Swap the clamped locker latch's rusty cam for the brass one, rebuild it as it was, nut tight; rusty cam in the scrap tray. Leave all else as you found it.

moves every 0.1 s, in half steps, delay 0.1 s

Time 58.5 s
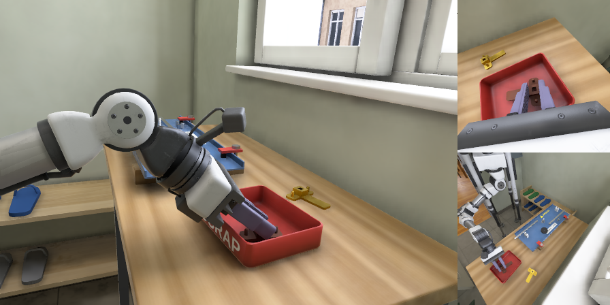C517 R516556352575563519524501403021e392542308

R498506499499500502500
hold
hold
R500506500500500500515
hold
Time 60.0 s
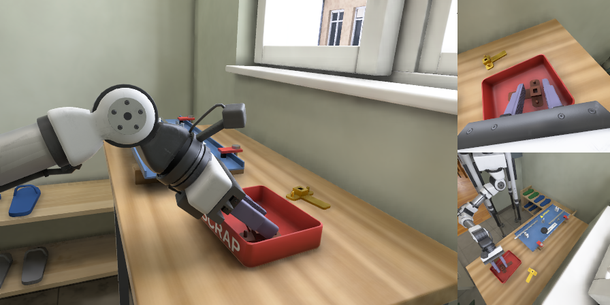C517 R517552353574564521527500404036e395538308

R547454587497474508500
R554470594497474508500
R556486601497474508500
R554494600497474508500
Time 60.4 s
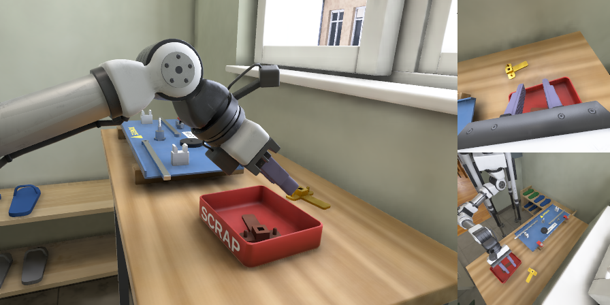C517 R524544368567568530541500409036e408530313

R554508597497474508500
R548520588496476505500
R537532564498482503500
R520536536499486502500
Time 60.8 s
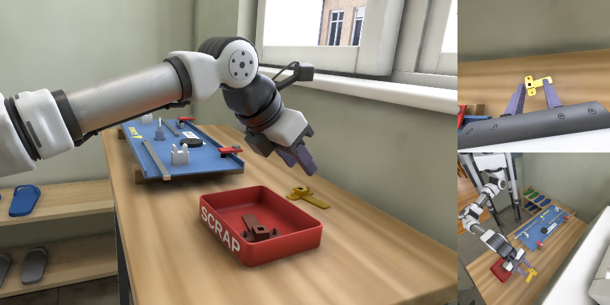C517 R535545387557572539556500417036e424525325

R507532513
R502524504
R500512500
hold
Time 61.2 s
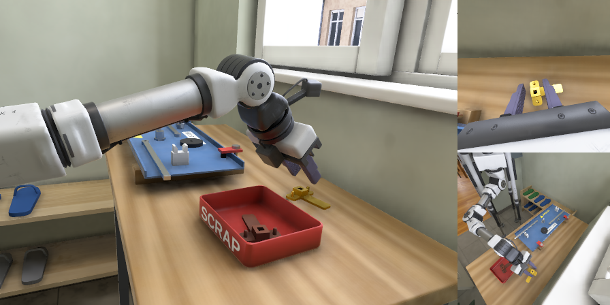C517 R538551392554573542561500421036e427527329

R500500500
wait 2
R497514500
R494526501499502502500
R496530499
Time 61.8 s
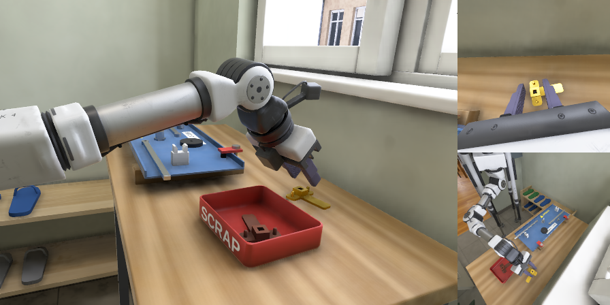C517 R538553392554573542561500421036e427528329

R500520500
R500512500
hold
hold
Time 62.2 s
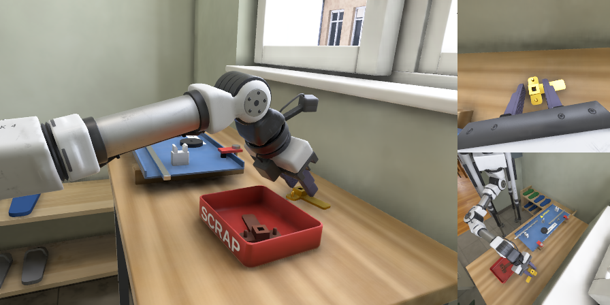C517 R537557392554573541560500420036e426530329

hold
R500500500500500500464
hold
hold
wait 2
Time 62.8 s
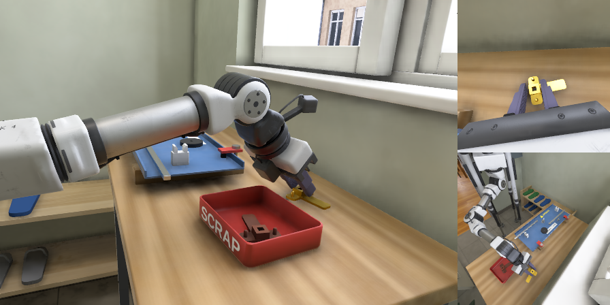C517 R537557392554573541560500420022e426530329

hold
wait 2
R500474500500506500500
R495446504500516500500
R478418516500534497500e499464489
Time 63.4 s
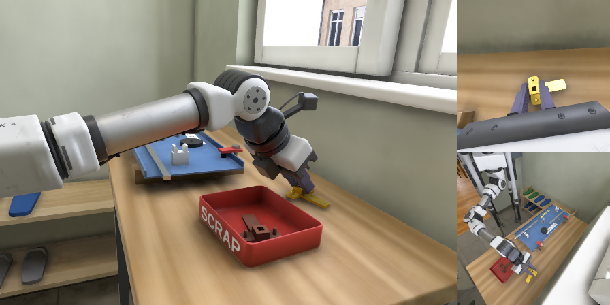C517 R537555392555573540558501419021e426529328

R456414531498550499500
R436420547500558500500
R423434557500560500500
R416448564500560500500
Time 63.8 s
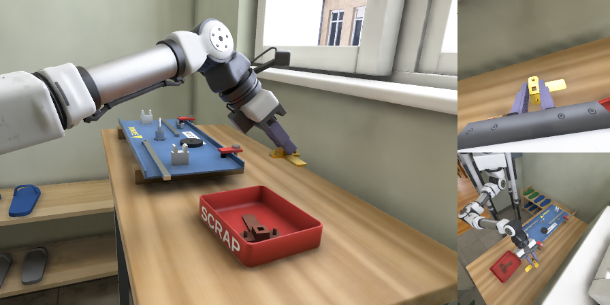C517 R528539398565573519528500404021e426521327

R411456566500562500500
R409462566502562501500
R406468569502562501500e555442580
R402474571500560500500e550410592
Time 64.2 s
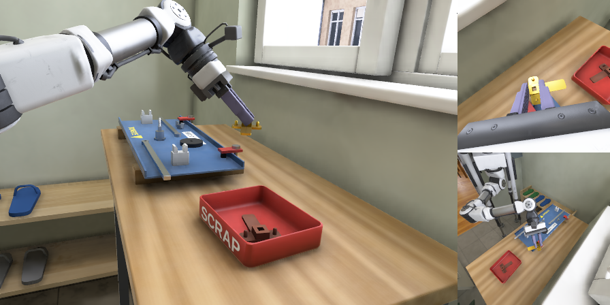C517 R510530411568573492487501401021e434511335

R401478573499560502500e541384600
R398482570499562502500e533386614
R397486572500562503500e523394624
R395494573500562503500e510396631
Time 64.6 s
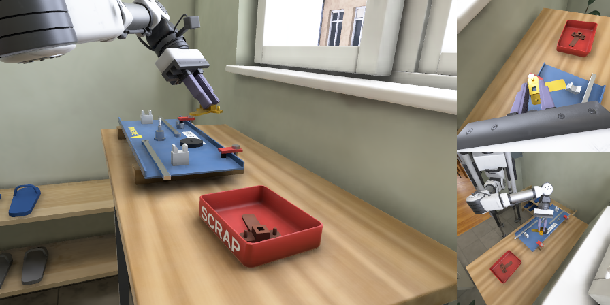C517 R490526425559573465448501415021e442492354

R396496576500560503500e492392635
R394504575502560501500e482404635
R399512571502558501500e476430626
R423526554502550501500e485466597
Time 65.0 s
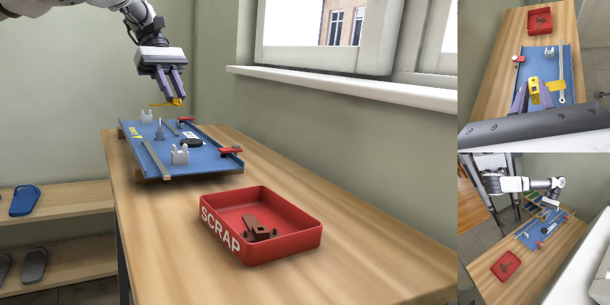C517 R470526439540573444418501443021e441472380

R450536535502536501500e491490567
R476536514502520501500e500504533
R491528505
hold
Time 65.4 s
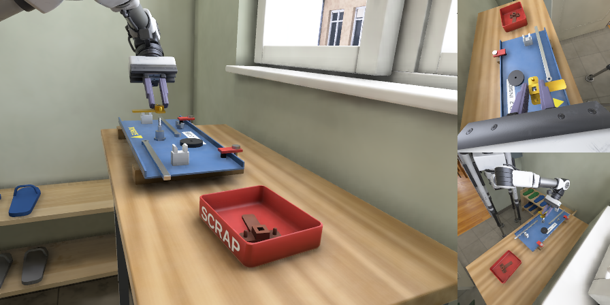C517 R461532445526573437407500462021e439467395

R500506500
hold
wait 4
R504502495
R505506494
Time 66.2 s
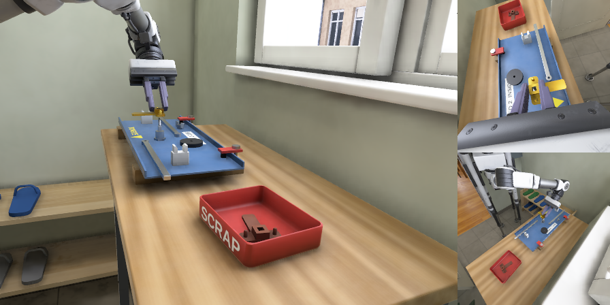C517 R461534445526573437408500462021e440468395

R503506492
hold
hold
hold
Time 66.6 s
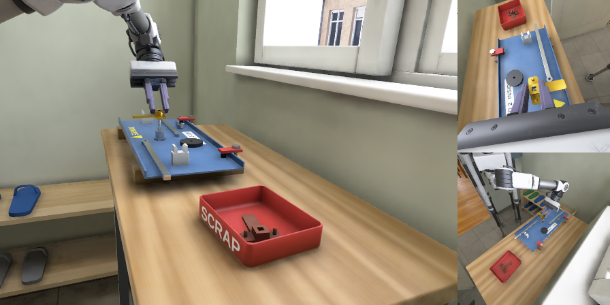C517 R461535444526573437408500462021e440469394

hold
R500500500
R500504500
R500510500
R500516500
R500518500
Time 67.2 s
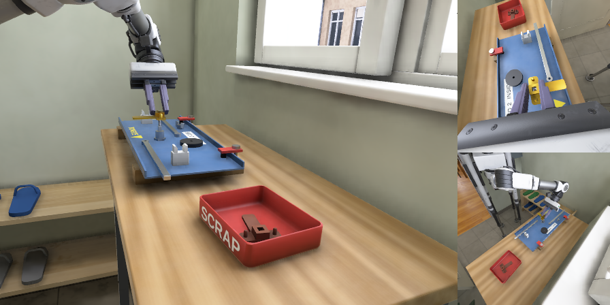C517 R461536444526573437408500462021e440469394

R500516500
R500516500500498500500
R500518500
R500518500
